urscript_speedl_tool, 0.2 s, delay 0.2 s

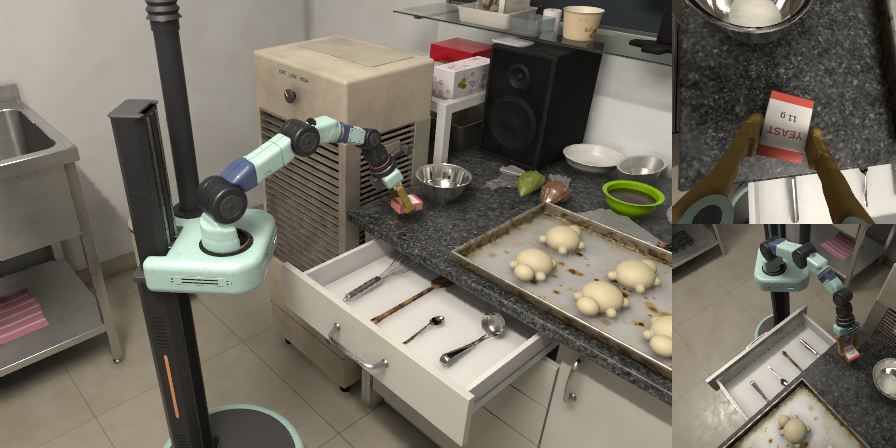R 175 725 1375, 46 87 19, 39 0 -92, 49. Camera 1593, 0 50 87, 100 0 0

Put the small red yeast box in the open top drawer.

speedl(in_tool([-0.034, 0.220, -0.024, -0.32, 0.01, 0.57]), a=5)
rq_move(135)
